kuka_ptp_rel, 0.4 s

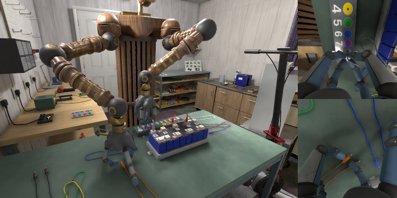R joints 48 82 -117 93 79 -64 -53, 674 -296 18, 0 0 -100, -22 98 0, 24, tips 0 -22 162, 146 0 157, 0 22 163, -146 0 158. L joints 1 100 -127 114 83 -52 -16, 450 -101 89, 0 0 -100, 62 79 0, 14, tips 0 18 178, 16 0 178, 0 -16 177, -17 1 178. Torso joints 440. Base. Camera 1236 -364 529, -89 32 -33, 34 94 1

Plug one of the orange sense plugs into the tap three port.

R: PTP_REL {A1 0.11, A2 -0.82, A3 -0.77, A4 -2.05, A5 0.15, A6 1.02, A7 -4.58}
R: GRIP(23.7)
L: PTP_REL {A1 3.17, A2 6.51, A3 5.62, A4 3.11, A5 8.31, A6 -2.19, A7 -3.26}
L: GRIP(29.8)
L: SET_thumb({thumb_x 0.0, thumb_y 3.4, thumb_z 0.6})
L: SET_index({index_x 3.1, index_y 0.0, index_z -0.4})
L: SET_middle({middle_x 0.0, middle_y -4.1, middle_z 0.9})
L: SET_ring({ring_x -3.1, ring_y -1.0, ring_z 0.5})
SET_torso({t1 -1.3})
